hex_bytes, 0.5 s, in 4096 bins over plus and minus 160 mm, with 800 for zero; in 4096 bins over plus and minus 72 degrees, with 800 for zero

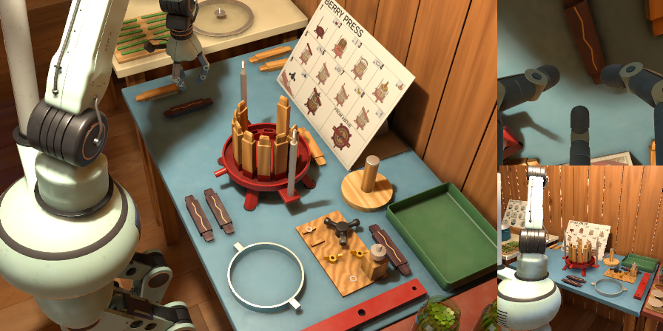R -178 1015 1266, 1 100 0, 42 0 91, 40, tips 0 -28 146, 24 14 146, -24 14 147. Base. Camera 1136, -1 73 68, 100 1 0

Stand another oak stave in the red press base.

B0CBA1AE88067FD640B7E800800800800800800800800800800800800
